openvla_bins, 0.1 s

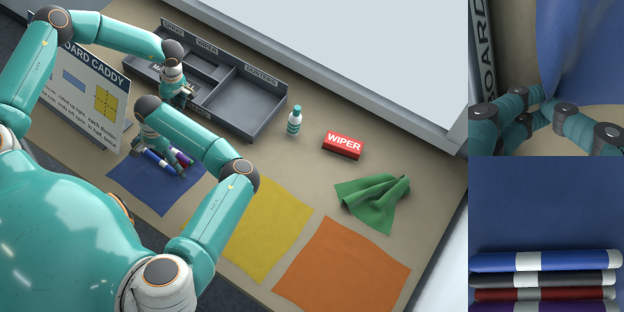R -213 10 1450, -2 53 85, -79 -53 32, 126, tips 0 -87 138, 12 86 139, -12 86 139. L -179 -138 1534, -5 56 83, -60 64 -47, 0, tips 0 3 145, 12 -5 148, -12 -1 146. Base. Camera 1264, 3 -53 -85

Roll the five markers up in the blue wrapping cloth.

128 128 128 128 128 128 255 128 128 128 128 128 128 128 128 128 128 128 128 128 128 128 0 128 128 128 128 128 128 128 128 128 128 128 128
